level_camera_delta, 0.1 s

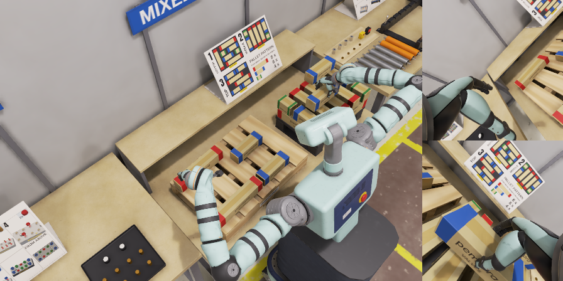R 434 1358 1289, -1 100 -1, -65 0 76, 50, tips 14 7 105, 19 70 105, 4 70 105. L -182 1179 686, 0 100 0, 67 0 -74, 81, tips 13 10 103, 18 -89 104, 3 -90 105. Base. Camera 1674, -7 80 60, 100 9 0

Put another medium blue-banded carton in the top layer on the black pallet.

R551496517500500499485t504544486i499471493m500483496 L501500500
